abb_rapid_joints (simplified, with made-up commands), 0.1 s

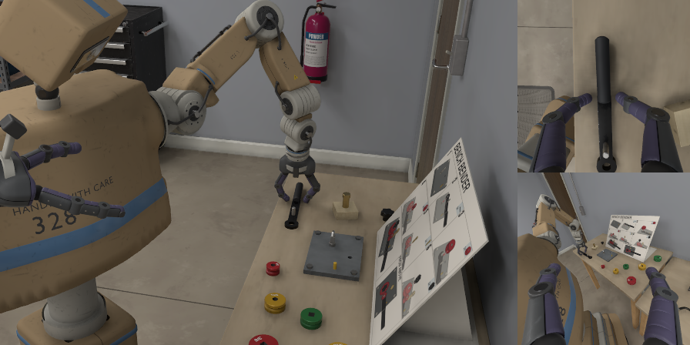R joints 78 52 -17 145 -58 22 -128, 267 -78 1246, 14 95 -30, 94 -22 -27, 126, tips 0 -74 146, 0 74 147. L joints 8 123 -61 120 -41 -3 -45, 107 627 876, -14 22 -97, 85 52 0, 35, tips 0 26 146, 0 -26 146. Torso joints 485. Base. Camera 900 -466 1599, -58 69 -43, 76 65 1
T_ROB_R: MoveAbsJ [77.9,51.7,-16.8,145.1,-58.1,21.9,-128.0], v10, fine, tool0;
T_ROB_R: g_MoveTo 126.1;
T_ROB_R: Set_thumb [0.0,-74.4,146.1];
T_ROB_R: Set_index [0.0,73.6,146.7];
T_ROB_L: MoveAbsJ [8.0,123.4,-60.7,120.3,-40.7,-3.0,-45.2], v10, fine, tool0;
T_ROB_L: g_MoveTo 35.1;
T_ROB_L: Set_thumb [0.0,26.1,145.7];
T_ROB_L: Set_index [0.0,-25.6,146.5];
Set_torso [484.9];
Set_base [0.0,0.0,0.0];

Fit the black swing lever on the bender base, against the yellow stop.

T_ROB_L: MoveAbsJ [8.4,123.8,-61.3,120.6,-40.1,-3.4,-45.6], v30, fine, tool0;
T_ROB_L: g_MoveTo 33.7;
T_ROB_L: Set_thumb [0.0,24.6,146.2];
T_ROB_L: Set_index [0.0,-23.6,146.9];
Set_base [0.2,0.0,0.0];
